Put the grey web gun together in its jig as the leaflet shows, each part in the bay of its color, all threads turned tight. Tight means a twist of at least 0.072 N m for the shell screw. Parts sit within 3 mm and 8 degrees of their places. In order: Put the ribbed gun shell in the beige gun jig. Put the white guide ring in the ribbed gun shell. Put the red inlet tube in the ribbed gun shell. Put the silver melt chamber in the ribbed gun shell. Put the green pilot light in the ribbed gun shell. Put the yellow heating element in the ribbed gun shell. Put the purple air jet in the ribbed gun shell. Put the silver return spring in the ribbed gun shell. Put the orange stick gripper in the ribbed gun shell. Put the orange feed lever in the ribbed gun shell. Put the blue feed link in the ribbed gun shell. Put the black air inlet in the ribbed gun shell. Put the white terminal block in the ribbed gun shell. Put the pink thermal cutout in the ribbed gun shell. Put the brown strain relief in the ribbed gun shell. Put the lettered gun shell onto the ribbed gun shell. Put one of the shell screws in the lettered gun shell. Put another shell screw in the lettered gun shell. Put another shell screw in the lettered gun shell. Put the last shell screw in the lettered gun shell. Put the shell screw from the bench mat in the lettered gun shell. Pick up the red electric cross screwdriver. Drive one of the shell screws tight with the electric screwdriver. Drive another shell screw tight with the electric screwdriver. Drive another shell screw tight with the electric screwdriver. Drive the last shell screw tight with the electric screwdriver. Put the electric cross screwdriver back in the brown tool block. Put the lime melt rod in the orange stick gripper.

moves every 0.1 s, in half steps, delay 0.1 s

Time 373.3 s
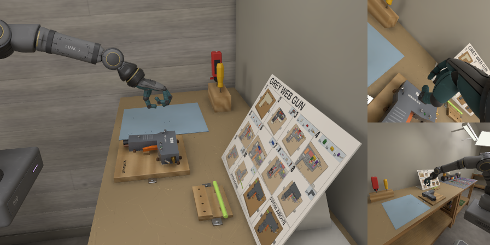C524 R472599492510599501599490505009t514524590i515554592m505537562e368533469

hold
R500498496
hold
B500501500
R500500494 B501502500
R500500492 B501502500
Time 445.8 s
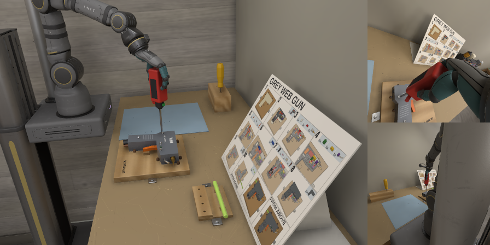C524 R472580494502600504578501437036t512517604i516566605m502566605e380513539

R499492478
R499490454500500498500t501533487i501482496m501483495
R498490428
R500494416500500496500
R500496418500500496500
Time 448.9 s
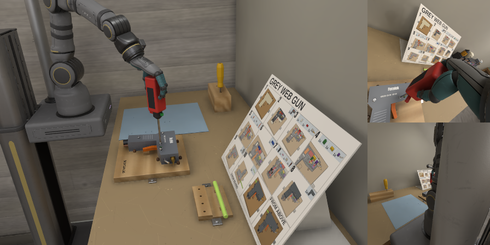C524 R471580475504600504578500437036t512517604i517565605m503565605e391514538

hold
hold
R502514500
hold
hold
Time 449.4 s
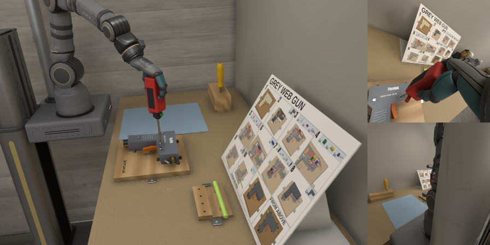C524 R471581475504600504578499437036t512517604i517565605m503565605e391514538

R502514500
hold
hold
R502514500
hold
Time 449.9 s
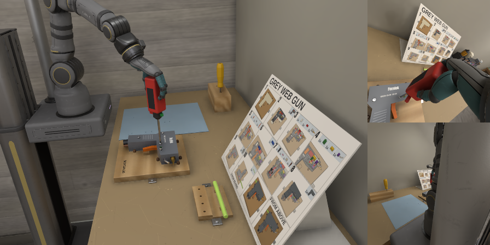C524 R471581475504600504578499437036t512517604i517565605m503565605e391514538

R502514500
hold
hold
R502514500
hold
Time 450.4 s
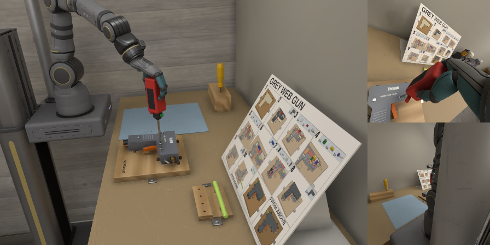C524 R471581475504600504578499437036t512517604i517565605m503565605e391514538

hold
R502514500
hold
hold
hold
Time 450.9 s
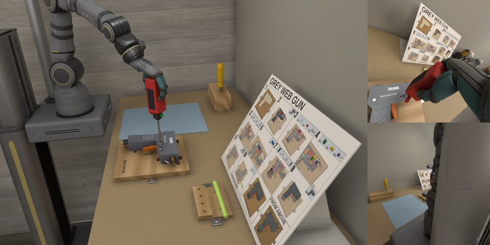C524 R471581475504600504578499437036t512517604i517565605m503565605e391514538

R502512500
hold
hold
Rt510534487i498484496
hold
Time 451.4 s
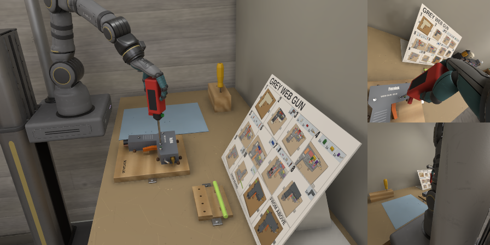C524 R471582475504600504578499438035t505518603i518564605m504567605e391514538

R500512498t515534487m499480494
hold
Rt517534487
hold
Rt518535487
hold
Rt519535486
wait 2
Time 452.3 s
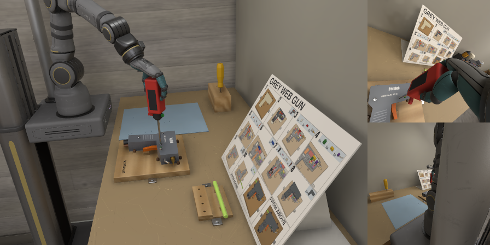C524 R471582475505600504579499439036t505518603i518564605m504568605e391514538

R500514498t520535486
R500516498
hold
Rt521536485
hold
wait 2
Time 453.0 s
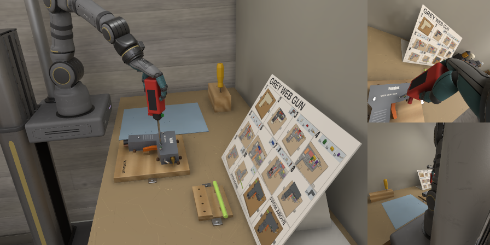C524 R471582475505600504579499439036t507517604i518564605m504567605e391514537

hold
R502510500
R502504500
R502502500502506502500
R502500500502504502500
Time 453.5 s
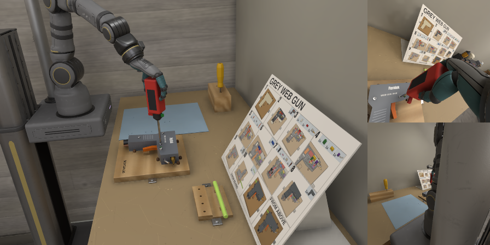C524 R471582475504600504579499439036t508517604i518564605m504567605e391514538

R502498500502494500500
R502498500502484500500
R504498502502476500500
R504498502500474502500
R504496502500476502500t517536484i498484496m499482494
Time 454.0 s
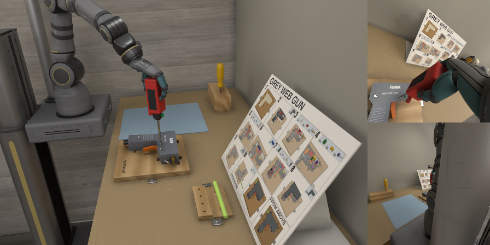C524 R471581475503600505586500448036t512517604i517565605m503566605e392514537

R502496502500478500500
R502496502502480500500m500484495
R502496500500484500500
R502496500500486500500
R500496500500486500500t510535485m501486496
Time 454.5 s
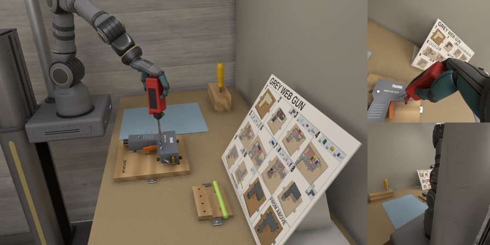C524 R471581475502600505593500464035t518517604i515565605m502564605e394515536

R500496500502486500500
R500496500502488500500t506535486i501483497
R500496500500488500500
R500496500500488500500t503534486
R500496500500488500500
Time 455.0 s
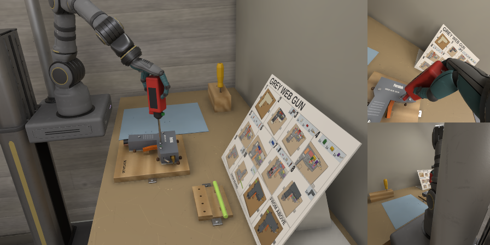C524 R471581475502600505597500475034t522518604i515566605m502563605e396515535

R500496500502490500500t501533487i501482496
R500496500502492500500t499533487
R500494502500494500500
R500492502t497533487
R500492502500500502500
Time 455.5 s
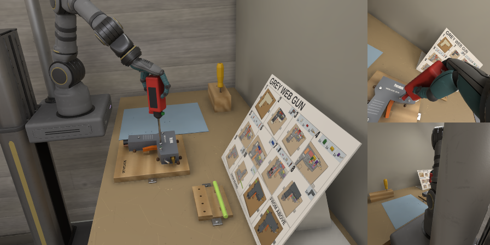C524 R471581475501600506598500482034t523517604i515565605m501562604e397515534

R500494500502512500500t495534487i502482496m502488496
R502494498502528500500
R500496498500540500500t495534487
R502496500500546500500
R502496500500550500500t496534487
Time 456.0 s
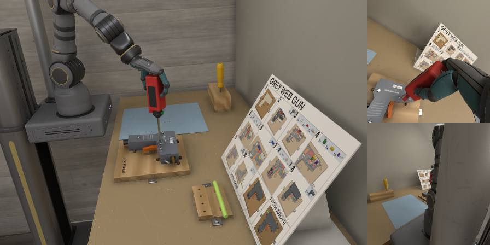C524 R471580475502600506594500467035t519517605i516565605m502563605e395515535

R502498500500548500500
R502498500500534500500t497534487m501486496
hold
hold
R502498500498502500500
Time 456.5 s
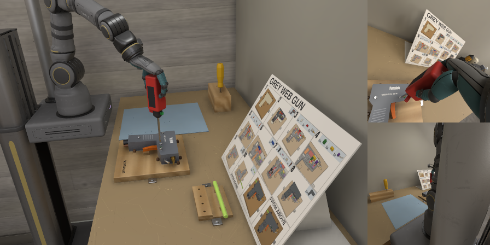C524 R471580475503600505583500444036t514517605i517565605m502565605e391514537

hold
Rt500534486i500483496
hold
hold
hold
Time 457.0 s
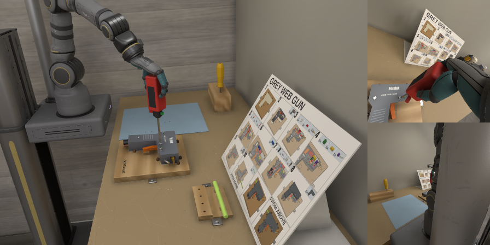C524 R471580475503600504583500444036t512517604i517565605m502565605e391514537

hold
R498498500
hold
hold
hold
hold
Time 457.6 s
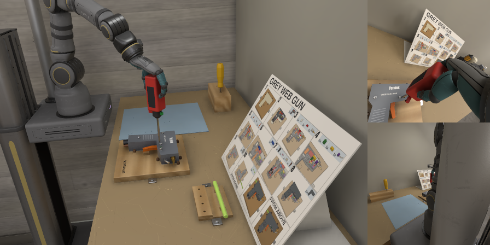C524 R471580475503600505583500444036t511517604i517565605m503565605e391514537

R503494480502500498500
R505490460
R504492446502500496500
R505494448502500496500
R503498464
hold
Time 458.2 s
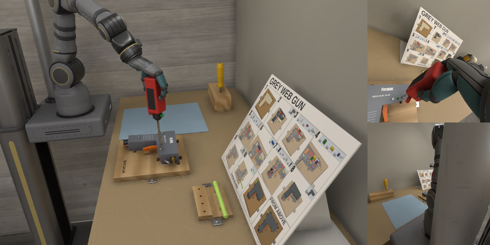C524 R472579468505600506583499444036t511517604i517565605m503565605e396515536

R502498494
hold
hold
R502500500
R502500500502500502500
R502502500
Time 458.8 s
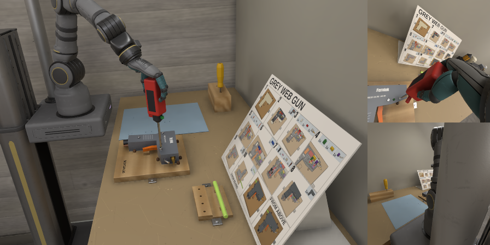C524 R472579466506600506583499444036t511517604i517565605m503565605e398516535

R502504498
R502504500
R502504500
R500504500
R500504500
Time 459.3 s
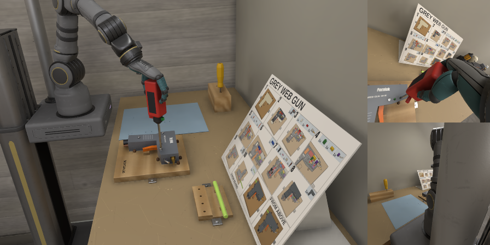C524 R472580466505600507583500444036t511517604i517565605m503565605e399516534

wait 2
R502504500
R502506500
R502510500e508502504
R500512500
R500514500
